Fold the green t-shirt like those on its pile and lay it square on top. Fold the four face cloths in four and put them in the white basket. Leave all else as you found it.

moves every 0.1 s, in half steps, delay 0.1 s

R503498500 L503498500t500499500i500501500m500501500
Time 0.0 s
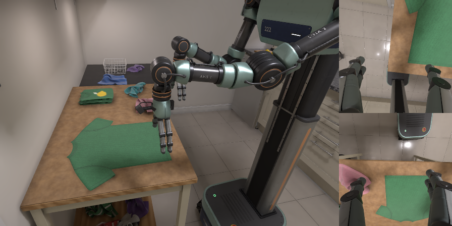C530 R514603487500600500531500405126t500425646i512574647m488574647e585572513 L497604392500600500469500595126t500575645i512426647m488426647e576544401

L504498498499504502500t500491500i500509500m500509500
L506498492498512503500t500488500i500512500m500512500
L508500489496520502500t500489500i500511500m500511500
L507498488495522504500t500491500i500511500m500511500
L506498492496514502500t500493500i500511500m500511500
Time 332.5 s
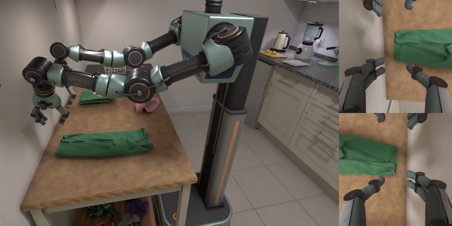C530 R381610449495595469405486472045t500468645i512531646m488531646e459563496 L389610417482595525598514515045t500532645i512469646m488470646e479564409

hold
hold
hold
hold
R502506501e494500501 L503506500e497500498
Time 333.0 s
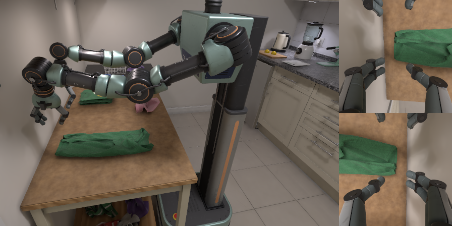C530 R381610449495595469405486472045t500468645i512531646m488531646e459563496 L389610417482595525598515515045t500532645i512469646m488470646e479564409

R502518501e496514502 L503518500e497514498
R503532502e497528500 L504532501e497528498
R504542501e497534500 L503542500e497534498
R504552501e497538500 L503552500e497536498
R504548501e497536500 L504548501e497538498
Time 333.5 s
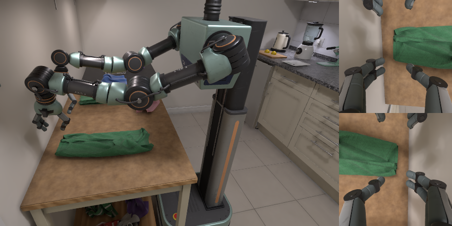C530 R381619449495595469405486472045t500468645i512531646m488531646e459570496 L389619417482595525598515515045t500532645i512469646m488470646e479571409

R502536501e497532500 L504536501e497534498
R503534502e494532501 L504534501e497532498
R504536501e497534500 L504536501e497532498
R504538501e497534500 L502538501e497532498
R504538501e496534499 L502538501e497534498
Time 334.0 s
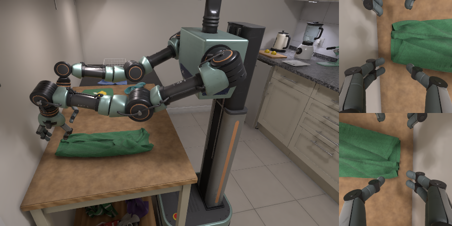C530 R381631449495595469405486472045t500468645i512531646m488531646e459581496 L389631417482595525598514515045t500532645i512469646m488470646e479582408

R503536502e496534499 L504536501e497534498
R502534501e496532499 L504536501e497534498
R504530501e496532499 L504530501e497532498
R504518501e496526499 L503518500e496524499
hold
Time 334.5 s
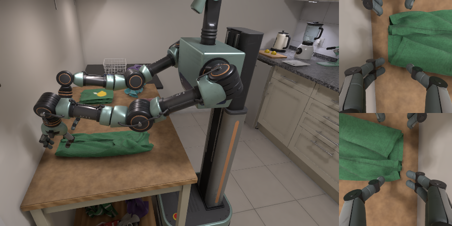C530 R381641449495595469405486472045t500468645i512531646m488531646e459592496 L389641417482595525598514515045t500532645i512469646m488470646e479593409

hold
R504498501
hold
hold
R502500504 L510500510500504500500
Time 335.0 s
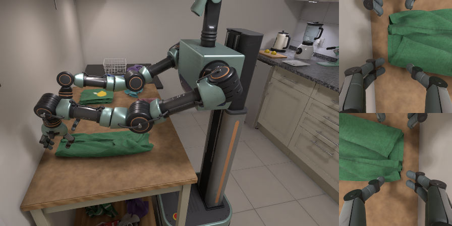C530 R381641449495595469405486472045t500468645i512531646m488531646e459594496 L389641417482595525598514515045t500532645i512469646m488470646e478595408

R501500506 L519498519501512498500
R501500508 L526500529502520497500
R501500508 L530502537502524497500
R500502510 L532506538505528496500
R500500510 L530510534505530496500
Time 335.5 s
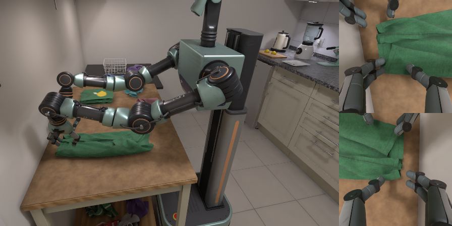C530 R381642451495595469405486472045t500468645i512531646m488531646e459594497 L394642424489595529599512499045t500532645i512469646m488470646e480598411

R500500510 L523512527504532495500
R501500508 L519516521504532495500
R501502508 L512518514504528495500
R501500508 L509524509504526495500
R501500508 L506522502
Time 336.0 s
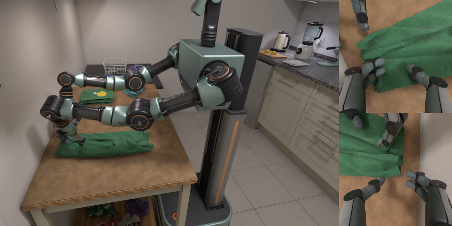C530 R380643453495595469405486472045t500468645i512531646m488531646e458595498 L399647430502594534595508471045t500532645i512469646m488470646e478595412

L506522499500504500500
R503498502
L503500500
L504498501
hold
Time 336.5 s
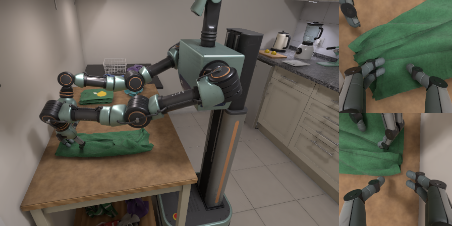C530 R380643454495595469405486472045t500468645i512531646m488531646e458595499 L399651430504594534594508467045t500532645i512469646m488470646e477591411

hold
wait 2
L504498501
L504502501
L503502502
L505502504
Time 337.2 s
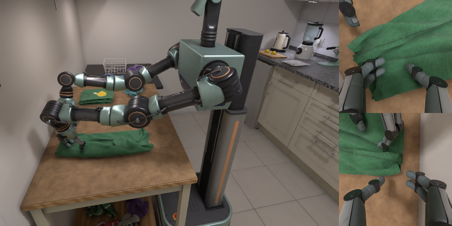C530 R380643454495595469405486472045t500468645i512531646m488531646e458595499 L399651430504594534594508467045t500532645i512469646m488470646e477592412

L506502502m500499501
Lt500500501
L506502502
hold
L506504502m500499500
Lt500501500
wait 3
L504502501502498501500
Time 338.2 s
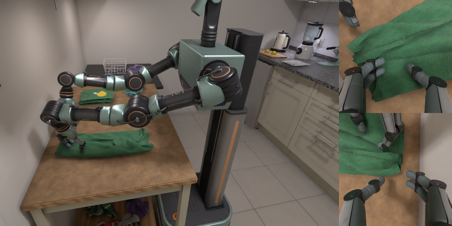C530 R380643454495595469405486472045t500468645i512531646m488531646e458595499 L399652430504594534594508467045t500532645i512469646m488469647e477591412

L503504500500494500500
L500504497500490500500
L496504495500484500500m500499500
L493504492499480502500
L491506491499480502500
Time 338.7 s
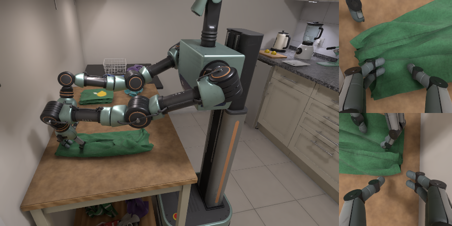C530 R380643454495595469405486472045t500468645i512531646m488531646e458595499 L398652430501594535597507476048t500534646i512469646m488469646e477592411

L490506490499480502500t500499500
L488506489497480500500t500495499i500502500m500503500
L489506487497480500500t500490498i500505499m500506499
L489504487499480502500t500485497i500509498m500509498
L493504490499482502500i500508499
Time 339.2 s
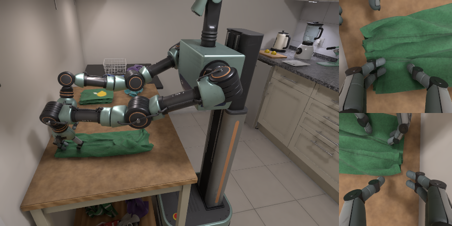C530 R380643454495595469405486472045t500468645i512531646m488531646e458595499 L395652427496594533600507494042t500531645i512472646m488473646e477592411

L494504491499486502500t500493499i500505500m500504500
L498502493499490502500t500498501
Lt500500501
Lt500501501i500500501
Lm500499502
